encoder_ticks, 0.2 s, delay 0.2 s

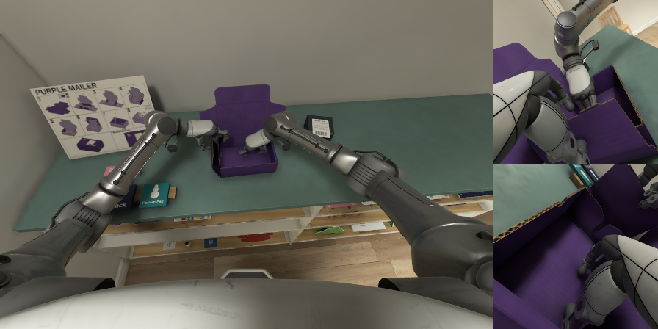R joints 47 23 -52 73 79 -58 -65, 660 -28 7, 17 4 -98, -18 98 1, 31, tips 14 18 122, 16 83 123, 7 47 80, -11 43 71. L joints 26 32 -24 103 73 -62 -36, 622 115 122, 12 -31 -94, -32 89 -33, 32, tips 14 -17 122, 17 -82 124, 7 -48 81, -11 -43 71. Torso joints 866. Base. Head 0 55. Camera 123 0 703, 57 0 -82, 0 -100 0
2578,2315,1454,2878,2943,1384,1313,31,14,18,122,16,83,123,7,47,80,-11,43,71,2341,2413,1776,3217,2882,1345,1639,32,14,-17,122,17,-82,124,7,-48,81,-11,-43,71,866,0,0,2048,2048,2676

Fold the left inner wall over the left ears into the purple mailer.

2575,2306,1456,2852,2959,1389,1283,27,14,21,125,16,82,124,7,47,80,-11,43,70,2344,2473,1796,3232,2898,1281,1652,27,15,-21,121,17,-82,124,7,-47,80,-11,-43,71,865,0,0,2048,2049,2675
